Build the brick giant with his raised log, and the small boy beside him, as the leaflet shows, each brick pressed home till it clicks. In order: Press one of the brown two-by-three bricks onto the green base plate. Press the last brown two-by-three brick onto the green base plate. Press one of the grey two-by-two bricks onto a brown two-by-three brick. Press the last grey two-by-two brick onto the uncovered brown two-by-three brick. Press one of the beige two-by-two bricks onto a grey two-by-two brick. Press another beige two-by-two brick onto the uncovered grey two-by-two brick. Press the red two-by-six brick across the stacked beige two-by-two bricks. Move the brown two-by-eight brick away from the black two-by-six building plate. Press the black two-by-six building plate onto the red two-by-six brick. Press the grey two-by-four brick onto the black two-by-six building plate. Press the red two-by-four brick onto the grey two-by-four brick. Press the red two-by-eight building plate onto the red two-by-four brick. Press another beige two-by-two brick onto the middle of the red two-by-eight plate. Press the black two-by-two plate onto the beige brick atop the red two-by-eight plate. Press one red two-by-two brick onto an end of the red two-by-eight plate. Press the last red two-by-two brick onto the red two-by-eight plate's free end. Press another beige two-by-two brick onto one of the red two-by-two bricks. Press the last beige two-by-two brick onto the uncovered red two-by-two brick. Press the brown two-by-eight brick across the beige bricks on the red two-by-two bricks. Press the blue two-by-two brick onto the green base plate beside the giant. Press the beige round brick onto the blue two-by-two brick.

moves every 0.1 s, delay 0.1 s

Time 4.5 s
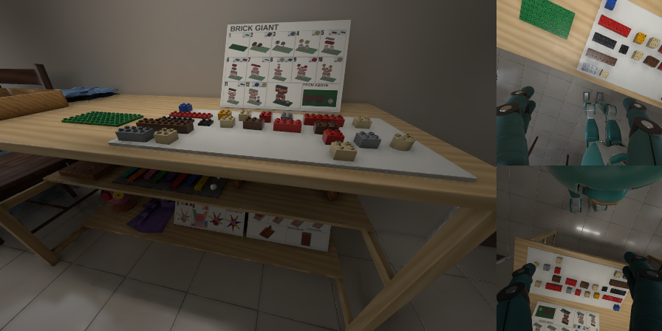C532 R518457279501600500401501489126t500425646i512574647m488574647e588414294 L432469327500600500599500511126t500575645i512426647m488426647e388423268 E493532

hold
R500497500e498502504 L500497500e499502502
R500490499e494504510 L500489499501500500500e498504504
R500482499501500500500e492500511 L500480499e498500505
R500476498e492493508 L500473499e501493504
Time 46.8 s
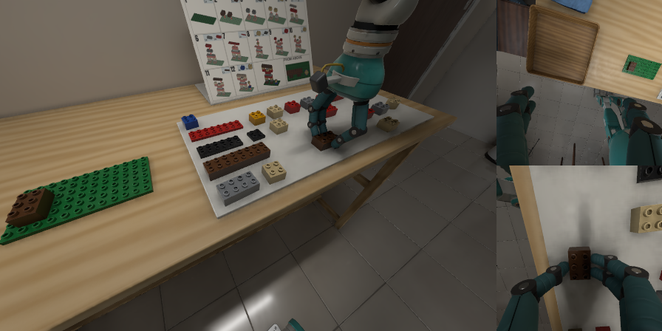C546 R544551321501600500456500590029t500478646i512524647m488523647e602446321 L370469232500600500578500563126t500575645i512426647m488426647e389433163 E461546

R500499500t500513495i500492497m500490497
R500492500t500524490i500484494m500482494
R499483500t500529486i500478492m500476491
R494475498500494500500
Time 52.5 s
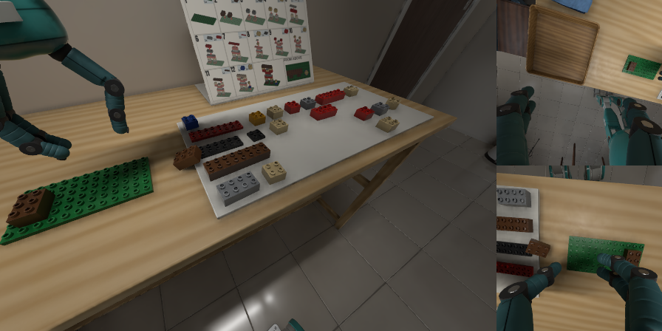C546 R450532296510599495422505438052t500465645i512534647m488534647e511457324 L370469232500600500578500563126t500575645i512426647m488426647e389433163 E461546

R513504508497483495500
R513504508497483495500
R513504508497483495500
R513504507497483495500
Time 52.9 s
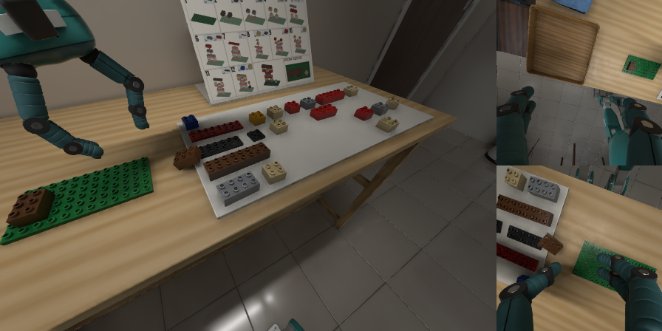C546 R456534299519598494441506419052t500465645i512534647m488534647e513458326 L370469232500600500578500563126t500575645i512426647m488426647e389433163 E461546

R513505507497484494500
R513505508497484494500
R513504507497483495500e501499500
R513505507497483495500
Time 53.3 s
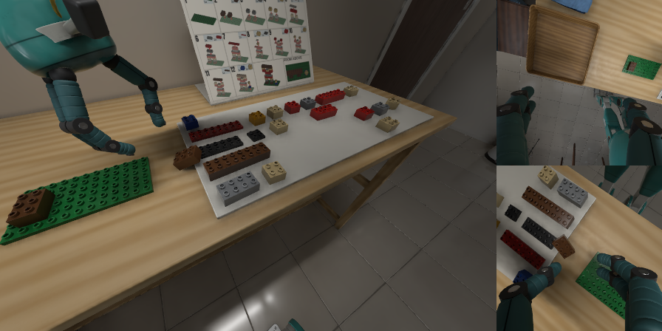C546 R463536303529595496467506406052t500465645i512534647m488534647e514460326 L370469232500600500578500563126t500575645i512426647m488426647e389433163 E461546

R512505507497483495500
R512509506497483495500
R510509506497483495500
R507510504497485495500
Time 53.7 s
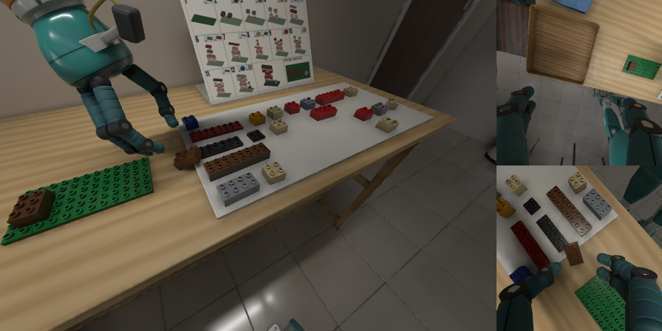C546 R468539306536593499490503401052t500465645i512534647m488534647e514461326 L370470232500600500578500563126t500575645i512426647m488426647e389433163 E461546

R503510502498487496500
R501508501499492498500
R500505500
R500503500
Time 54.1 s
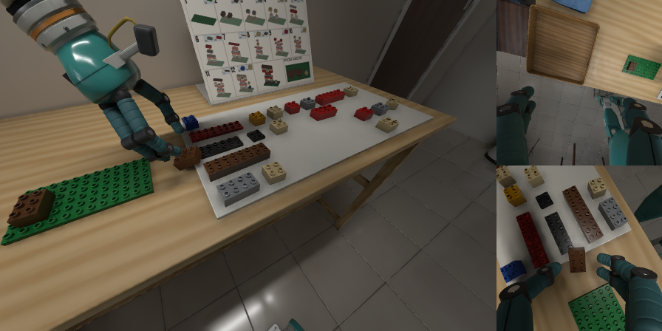C546 R470542307541591503509499400052t500465645i512534647m488534647e513464325 L370469232500600500578500563126t500575645i512426647m488426647e389433163 E461546

hold
hold
hold
R502509501t500505500i500495500m500495500
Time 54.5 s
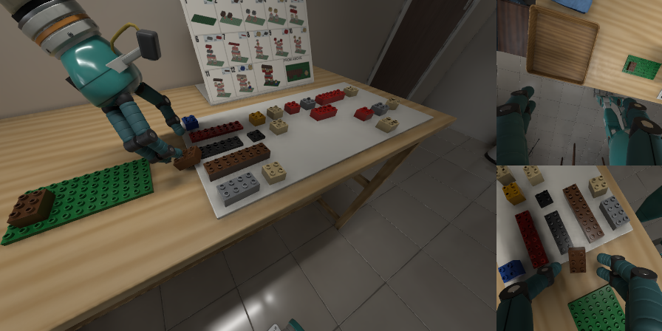C546 R470543307541591503509499400052t500465645i512534647m488534647e513464325 L370469232500600500578500563126t500575645i512426647m488426647e389433163 E461546

R505519503
R504520502t500505500i500495500m500495500
R501516501501500500500t500505500i500495500m500495500
R500510500t500505500i500495500m500495500
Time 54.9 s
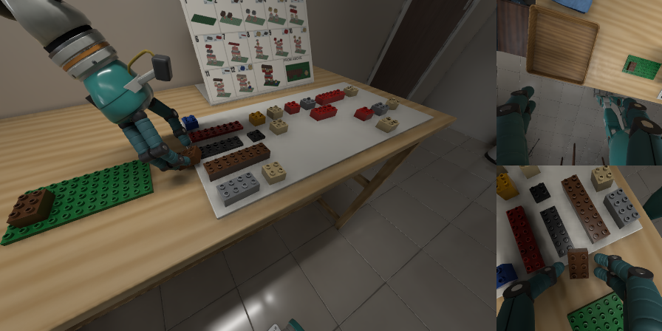C546 R471550308541591503509499400043t500470645i512529647m488529647e513468325 L370469232500600500578500563126t500575645i512426647m488426647e389433163 E461546

R500505500t500505500i500495500m500495500
Rt500505500i500495500m500495500e498497500
R500501500t500505500i500495500m500495500
Rt500505500i500495500m500495500
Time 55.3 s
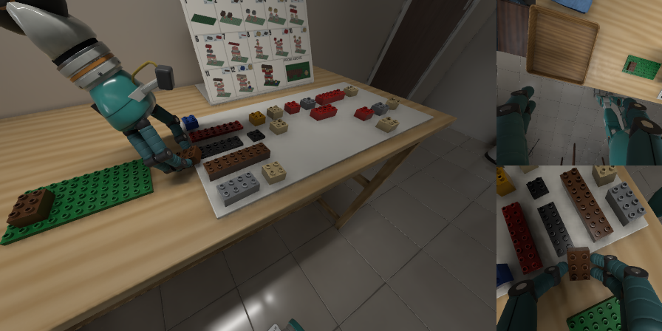C546 R471552308541591504509500400031t500476646i512523647m488523647e512469324 L370469232500600500578500563126t500575645i512426647m488426647e389433163 E461546

Rt500501500i500499500m500499500
Rt500511496i500492497m500492497
Rt500522491i500484494m500484494
Rt500529486i500478491m500478491
Ri500479492
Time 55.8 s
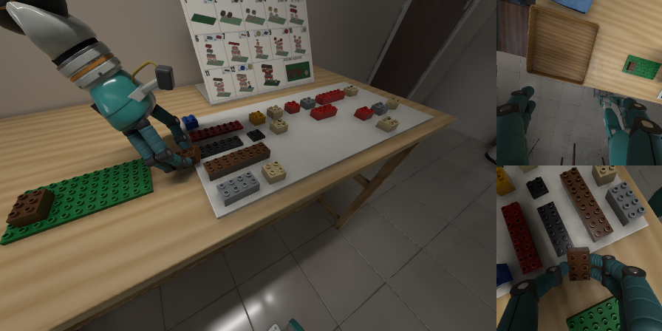C546 R471552308541591504509500400026t500478645i512521646m488521646e512469324 L370469232500600500578500563126t500575645i512426647m488426647e389433163 E461546

R500499500i500478492m500477491
R500495500
R500490500500502501500
R500484500501509503500
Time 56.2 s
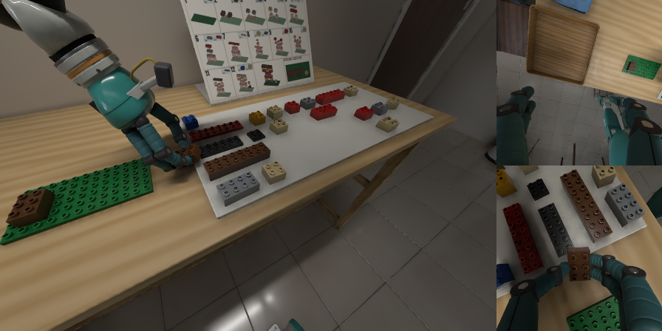C546 R471551308541591504509500400026t500479645i512521646m488521646e512468324 L370469232500600500578500563126t500575645i512426647m488426647e389433163 E461546

R499480500502515505500
R494479497503516505500
R488481494503517505500
R481488491503517505500
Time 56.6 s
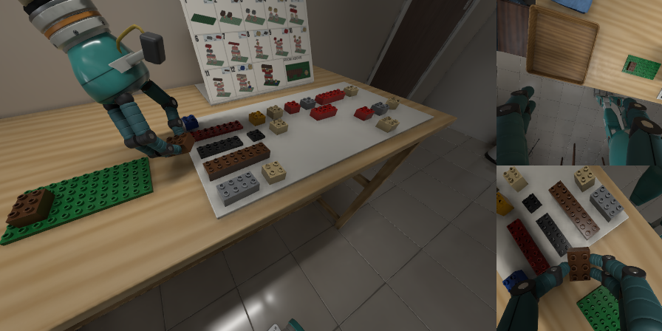C546 R469542307535594499487504401026t500479645i512521646m488521646e516464327 L370469232500600500578500563126t500575645i512426647m488426647e389433163 E461546

R478496489502517505500
R476501488502517506500
R476502488503517506500e489500493
R477502488503517506500e488499492
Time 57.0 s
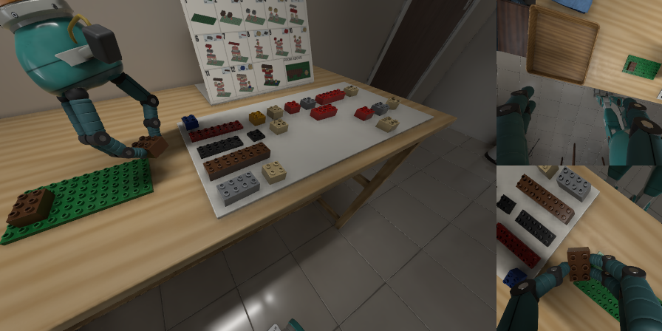C546 R459541302526596495461505408026t500479645i512521646m488521646e513463325 L370469232500600500578500563126t500575645i512426647m488426647e389433163 E461546

R476502487503517506500
R476502487503517506500
R477503488503516506500
R476502488503516506500
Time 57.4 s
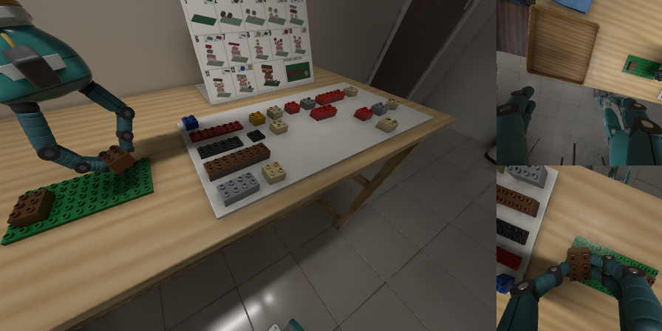C546 R448542297516598494439505421026t500479645i512521646m488521646e508464322 L370470232500600500578500563126t500575645i512426647m488426647e389433163 E461546

R476502488503517506500
R477502488503517506500
R478503488503517506500
R485508492503516506500
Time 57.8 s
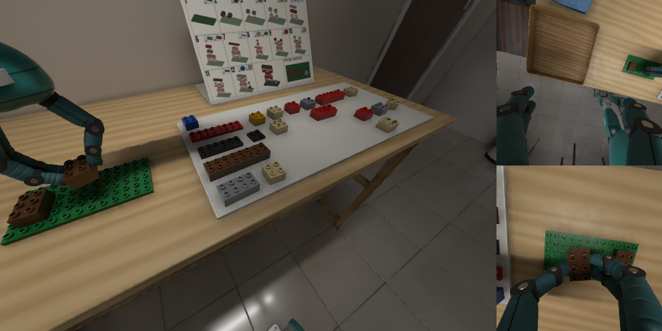C546 R438543291507600496420503440026t500479645i512521646m488521646e502466317 L370469232500600500578500563126t500575645i512426647m488426647e389433163 E461546

R493513496502514505500e499503499
R499513499501508503500
R500509500
R501505500
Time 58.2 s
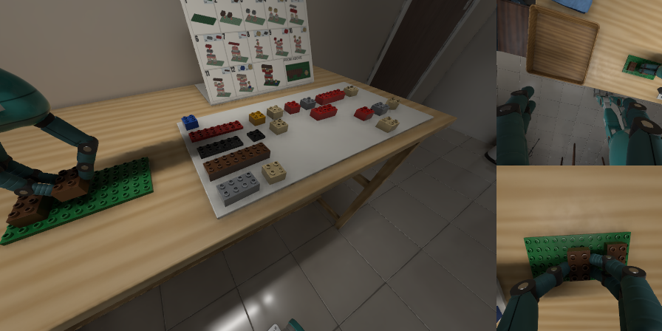C546 R435548290500600498411499454026t500479645i512521646m488521646e501467316 L370469232500600500578500563126t500575645i512426647m488426647e389433163 E461546

R500503500500500500500
R500501500
hold
hold
hold
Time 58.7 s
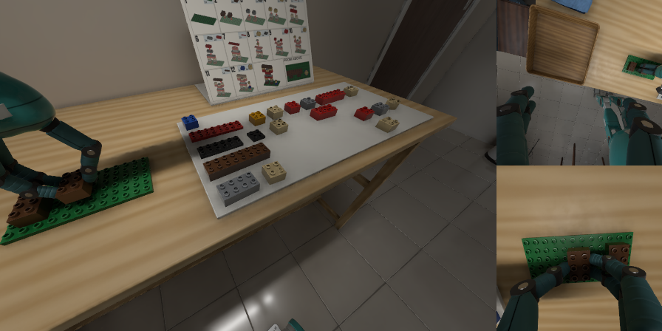C546 R435549290500600498411499454026t500479645i512521646m488521646e501468316 L370469232500600500578500563126t500575645i512426647m488426647e389433163 E461546

R501504500500500501500
R502507500500500502500
R501508500
R500506500
hold
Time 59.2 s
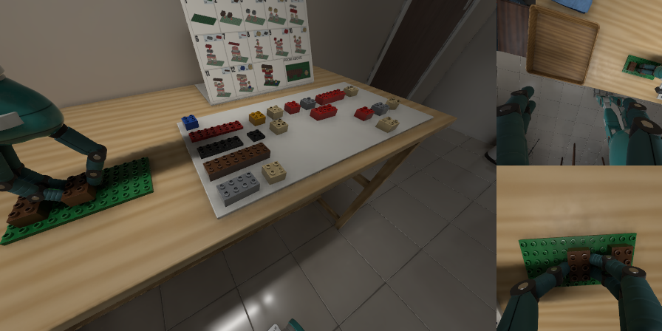C546 R435551290499600498411498454026t500479645i512521646m488521646e502469316 L370469232500600500578500563126t500575645i512426647m488426647e389433163 E461546

R500501500
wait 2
R501505500
R501509501
R502511501t500526488
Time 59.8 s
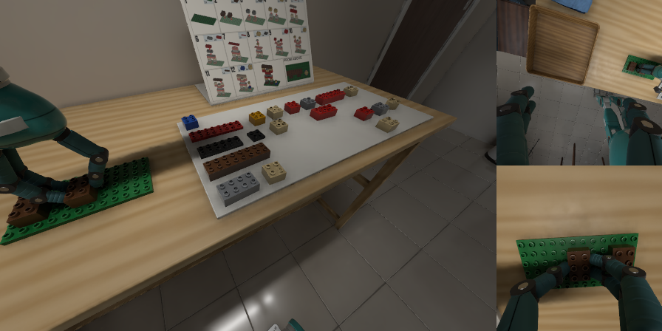C546 R435552290498600498411498454025t500479644i512521646m488521646e502470316 L370469232500600500578500563126t500575645i512426647m488426647e389433163 E461546

R503512501
R502510501
hold
hold
R501505500t500514495i500489497m500488497
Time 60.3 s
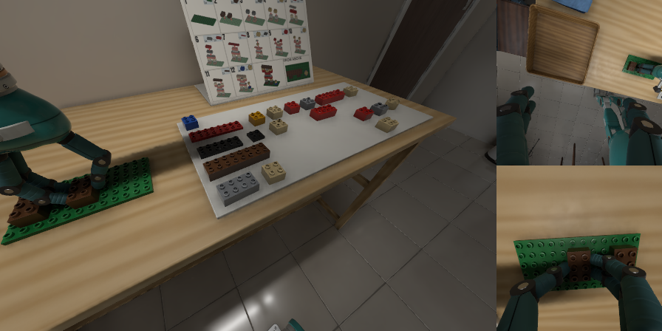C546 R435553290498600498411497454025t500479644i512521646m488521646e502471316 L370470232500600500578500563126t500575645i512426647m488426647e389433163 E461546

R500500500t500500501i500499500m500499500
R500499500t500499500i500501500m500501500
R500497500t500498500i500502500m500502500
R501490501t500497499i500503500m500503500
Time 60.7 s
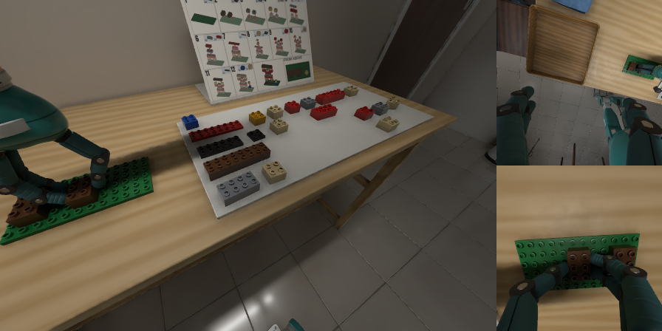C546 R435552290498600498411498454030t500477645i512523646m488523647e502470316 L370469232500600500578500563126t500575645i512426647m488426647e389433163 E461546

R503482502500501500500t500492500i500508500m500508500
R514482509500507500500t500490500i500510500m500510500
R526487518500513500500e524485520
R535493526500516500500
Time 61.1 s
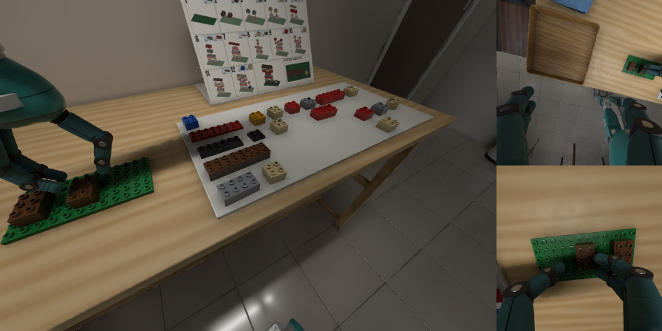C546 R439546293498600498408498461046t500468645i512531647m488531647e505467319 L370469232500600500578500563126t500575645i512426647m488426647e389433163 E461546

R541496529500517499500t500498501
R544499530500518499500
R544497531500518500500
R544498531499518499500e545490517
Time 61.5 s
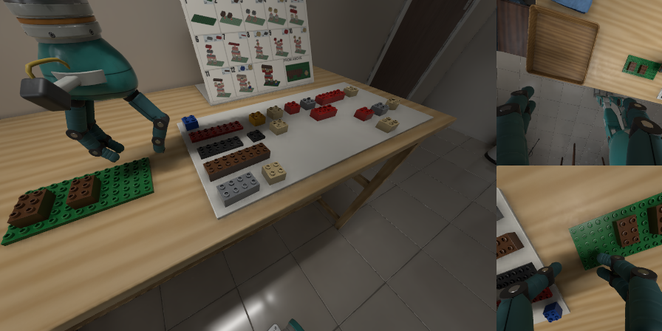C546 R457544305498600500401498486052t500465646i512534647m488534647e522463330 L370469232500600500578500563126t500575645i512426647m488426647e389433163 E461546

R544498530499518499500
R543497530500518499500
R544498531500518499500
R544497531500518500500
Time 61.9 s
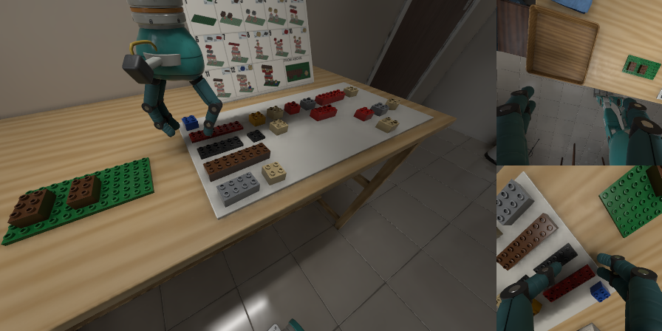C546 R479543320498600500402498517052t500465646i512534647m488534647e548458337 L370470232500600500578500563126t500575645i512426647m488426647e389433163 E461546

R544497530500518500500
R543497530500518499500e542488498
R543498531499518499500e540488496
R543497531500517500500e540490493
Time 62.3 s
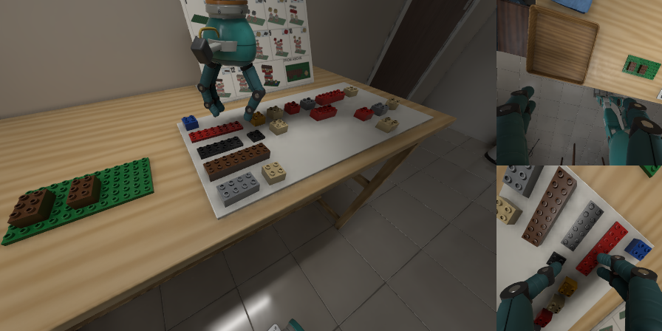C546 R498541334498600500410499544052t500465646i512534647m488534647e567453336 L370469232500600500578500563126t500575645i512426647m488426647e389433163 E461546

R545498530500517499500e539491491
R544496531500518499500e536490489
R544499530500518499500e532492489
R543497531500518500500e529490488
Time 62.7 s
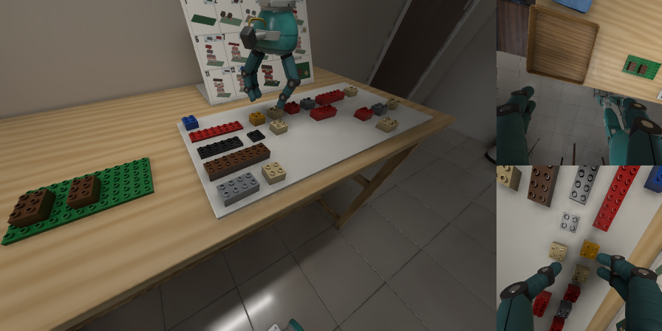C546 R516540345499600500423499564052t500465646i512534647m488534647e580451333 L370469232500600500578500563126t500575645i512426647m488426647e389433163 E461546

R544498530500518500500
R544496531500518500500
R543498530500517499500
R537501526500515499500
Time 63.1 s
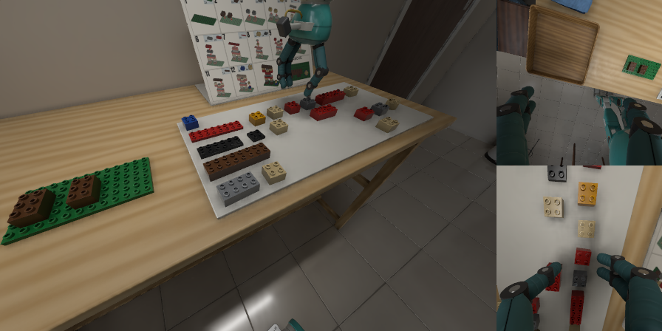C546 R535539359499600500443500582052t500465646i512534647m488534647e592447328 L370469232500600500578500563126t500575645i512426647m488426647e389433163 E461546

R529505520500511500500
R517510512500506500500
R507512505
R502509501
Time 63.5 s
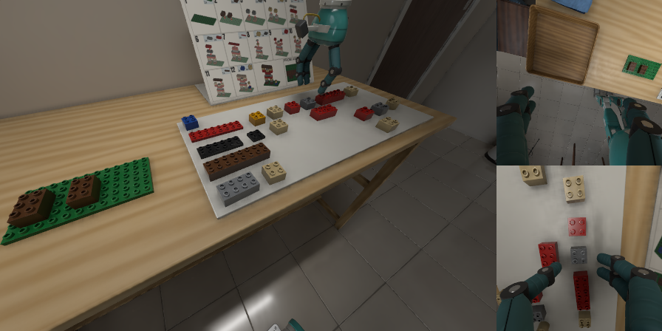C546 R545542366500600500455500589052t500465646i512534647m488534647e596447325 L370469232500600500578500563126t500575645i512426647m488426647e389433163 E461546

hold
hold
hold
R500509500t500505500i500495500m500495500
R499518499501500500500
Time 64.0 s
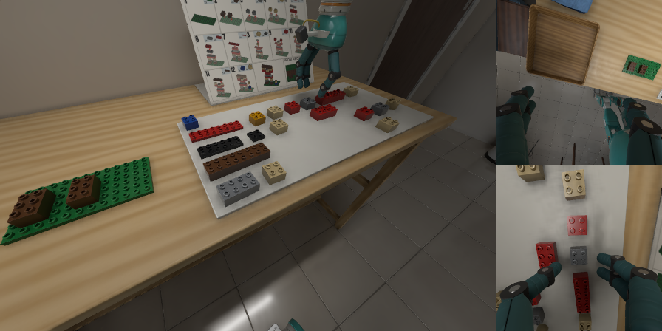C546 R546543366500600500455500589052t500465646i512534647m488534647e596448326 L370469232500600500578500563126t500575645i512426647m488426647e389433163 E461546

R499519499t500505500i500495500m500495500
R499515500t500506500i500495500m500495500
R500510501t500506500i500495500m500494500
R500505500t500506500i500495500m500494500
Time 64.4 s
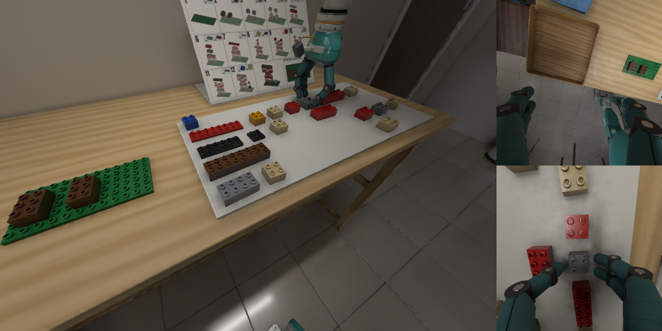C546 R546550366500600501455499589040t500471646i512528647m488528647e594451327 L370469232500600500578500563126t500575645i512426647m488426647e389433163 E461546

Rt500506500i500495500m500495500
Rt500506500i500495500m500494500
R500500500t500501500i500495500m500499500
Rt500507498i500496499m500495499
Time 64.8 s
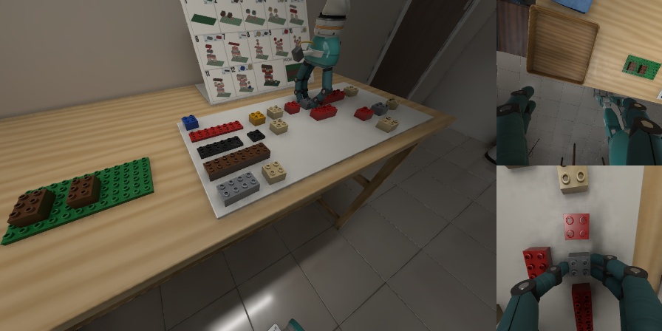C546 R546552366500600501455499589029t500477646i512523647m488523647e594452327 L370469232500600500578500563126t500575645i512426647m488426647e389433163 E461546

Rt500518493i500488496m500487495
Rt500528487i500481493m500479492
Rt500529486i500478492m500477491
Ri500477491m500477491
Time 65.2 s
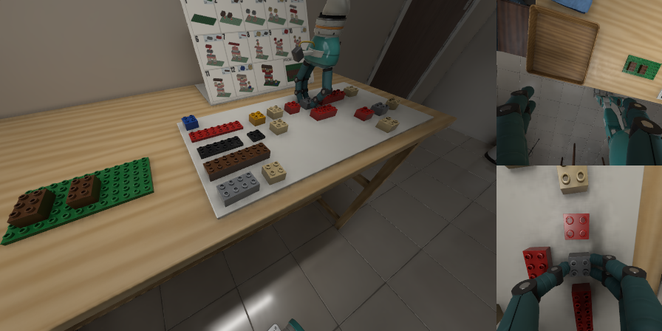C546 R546552366500600501455499589026t500480645i512522647m488522647e594452327 L370469232500600500578500563126t500575645i512426647m488426647e389433163 E461546

R500499500
R500491500
R499480499
R492473495
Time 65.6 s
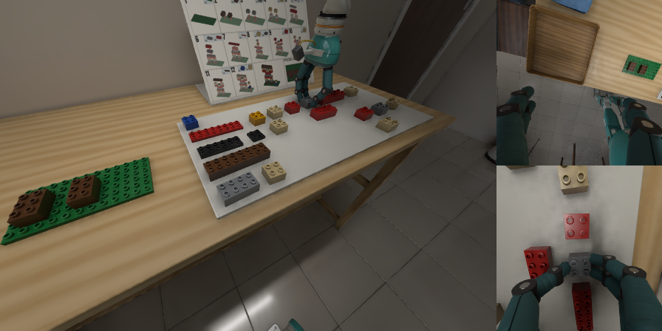C546 R546550366500600501455499589026t500480645i512522646m488522647e594451327 L370469232500600500578500563126t500575645i512426647m488426647e389433163 E461546

R483472489
R469482480e491494504
R459494473e483499509
R454500470e475505513
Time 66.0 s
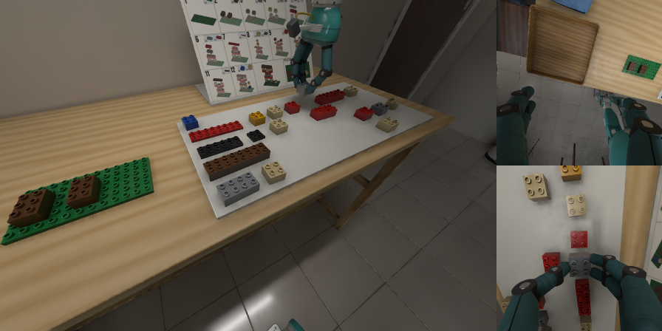C546 R535540359500600501455499589026t500480645i512522646m488522647e592447328 L370469232500600500578500563126t500575645i512426647m488426647e389433163 E461546

R453501469
R453501469499500500500
R453501469
R453501469
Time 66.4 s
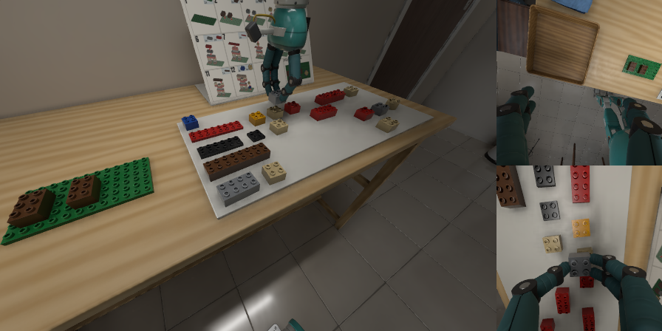C546 R515540346500600500455500589026t500480645i512522646m488522647e579451333 L370469232500600500578500563126t500575645i512426647m488426647e389433163 E461546

R454501469e459507510
R454501469e456506508
R454501470e455508506
R454501470e453509503
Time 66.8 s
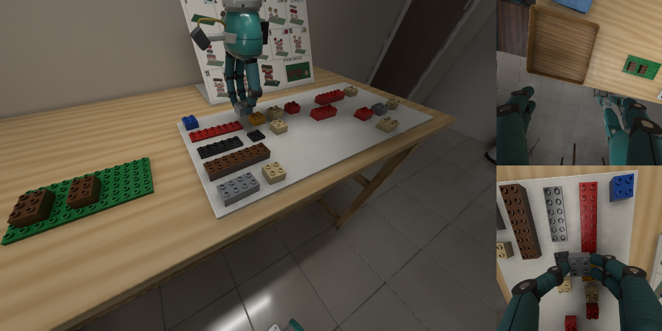C546 R497541334500600500455500589026t500480645i512522646m488522647e565453337 L370469232500600500578500563126t500575645i512426647m488426647e389433163 E461546

R453501469
R453500469
R454501469500499500500
R454501469
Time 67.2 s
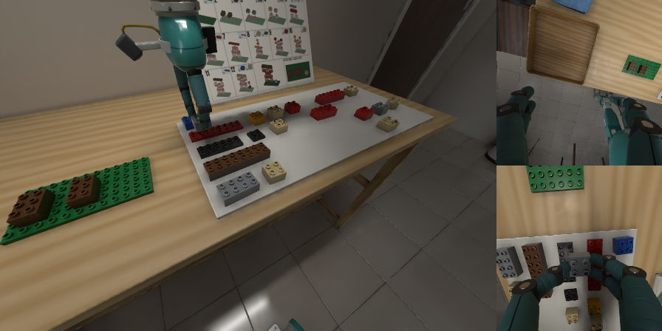C546 R477541321500600500455500589026t500480645i512522646m488522647e544457337 L370469232500600500578500563126t500575645i512426647m488426647e389433163 E461546

R454501469e451506485
R454501469e451504482
R454501470e453506478
R455502470e454508475
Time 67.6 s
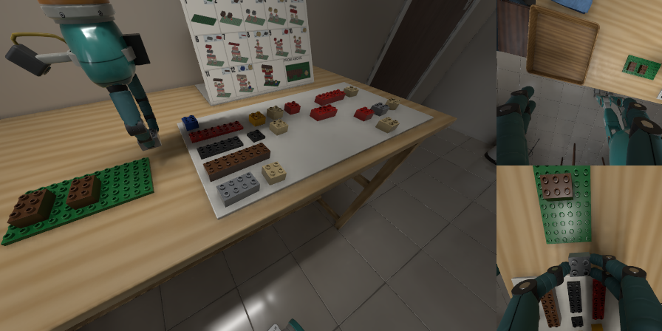C546 R456541307500600500454500589026t500480645i512522646m488522647e522460330 L370469232500600500578500563126t500575645i512426647m488426647e389433163 E461546

R454499470e456506471
R455501469e457508468
R455500470e459506464
R461501473e465506466
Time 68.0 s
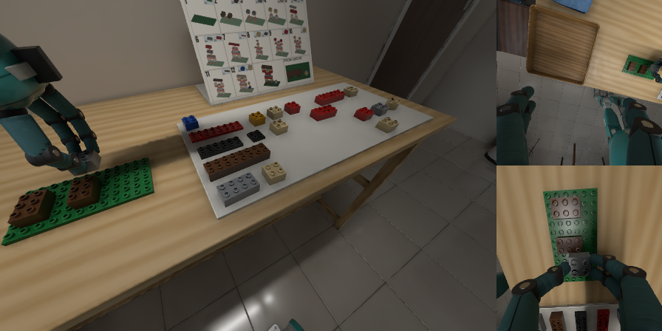C546 R436542294501600500455500589026t500480645i512522646m488522647e503464318 L370470232500600500578500563126t500575645i512426647m488426647e389433163 E461546

R469502479
R480506487
R488507493
R495506497
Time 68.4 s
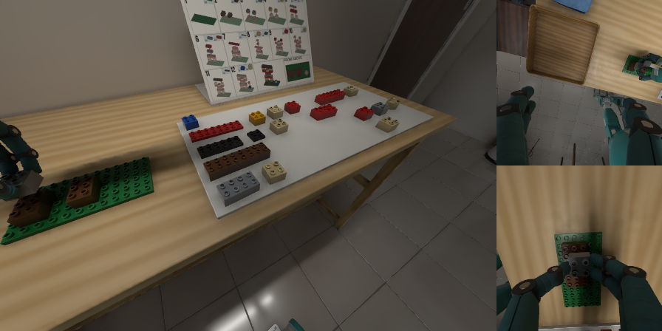C546 R421543284501600500455500589026t500480645i512522646m488522647e490467303 L370469232500600500578500563126t500575645i512426647m488426647e389433163 E461546

R499503499
R500501501
hold
hold
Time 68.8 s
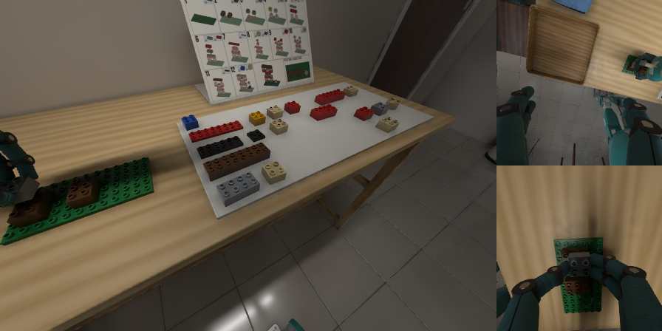C546 R420545284500600500454500589026t500480645i512522646m488522647e490468303 L370469232500600500578500563126t500575645i512426647m488426647e389433163 E461546

hold
R500502499501499501500
R501504498502499501500
R501505499
R500505500
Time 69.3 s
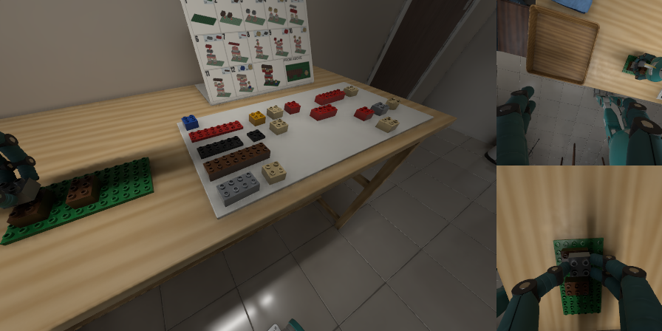C546 R421546284499600502454498589026t500480645i512522646m488522647e490468303 L370469232500600500578500563126t500575645i512426647m488426647e389433163 E461546

R500504500
hold
hold
R501504500
R501507500
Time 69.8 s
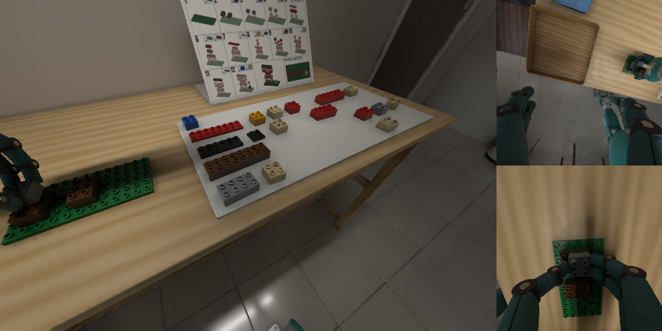C546 R421547284499600502454498589025t500480645i512522646m488522647e490469303 L370469232500600500578500563126t500575645i512426647m488426647e389433163 E461546

R502509500500500500500
R502510500
hold
hold
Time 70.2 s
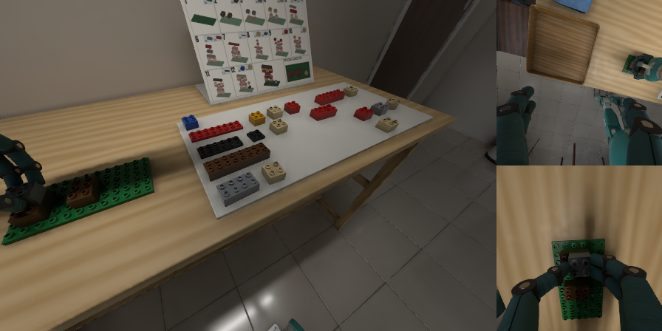C546 R421548284498600502454497589025t500480645i512522646m488522646e490470303 L370470232500600500578500563126t500575645i512426647m488426647e389433163 E461546

R501503500t500514495i500488496m500488496
R500500500t500499500i500499500m500499500
R500499500t500498500i500501500m500501500
R500498500t500498500i500502500m500502500
R501490500t500497500i500503500m500503500
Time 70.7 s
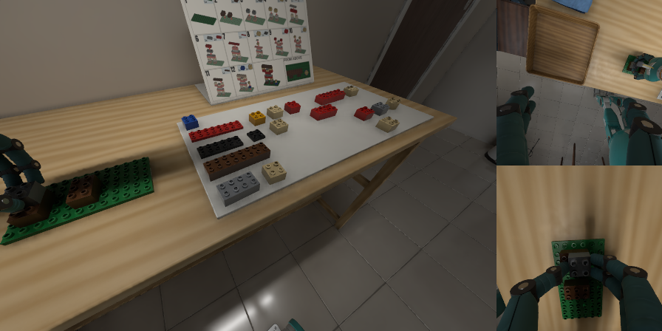C546 R421548284499600502454498589030t500477645i512524647m488524647e490469303 L370469232500600500578500563126t500575645i512426647m488426647e389433163 E461546

R504482502t500492500i500508500m500508500
R517482507t500489500i500509500m500509500e513484519
R531487513e523484530
R541493519e533488536
